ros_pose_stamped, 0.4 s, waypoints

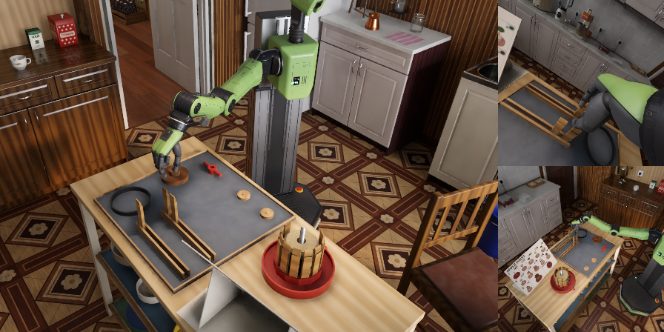R 593 -662 235, 13 1 -99, 45 -89 4, 15, tips 15 26 124, 16 68 125, 7 44 74, -10 40 66. Base. Camera 1725 -819 1093, -75 28 -59, 33 94 3
pose: {position: {x: 0.5934, y: -0.6625, z: 0.2349}, orientation: {x: 0.971, y: 0.231, z: 0.063, w: 0.008}}
gripper: {position: 0.0146}
thumb: {thumb_x: 0.0150, thumb_y: 0.0260, thumb_z: 0.1242}
index: {index_x: 0.0155, index_y: 0.0676, index_z: 0.1251}
middle: {middle_x: 0.0066, middle_y: 0.0436, middle_z: 0.0738}
ring: {ring_x: -0.0096, ring_y: 0.0400, ring_z: 0.0656}
base: {forward: 0.0000, left: 0.0000, turn_left: 0.000}

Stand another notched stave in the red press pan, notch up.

pose: {position: {x: 0.6059, y: -0.6622, z: 0.1303}, orientation: {x: 0.980, y: 0.192, z: 0.058, w: 0.005}}
thumb: {thumb_x: 0.0151, thumb_y: 0.0260, thumb_z: 0.1242}
index: {index_x: 0.0154, index_y: 0.0677, index_z: 0.1251}
middle: {middle_x: 0.0066, middle_y: 0.0435, middle_z: 0.0738}
ring: {ring_x: -0.0097, ring_y: 0.0400, ring_z: 0.0657}
base: {forward: -0.0002, left: 0.0000, turn_left: -0.001}
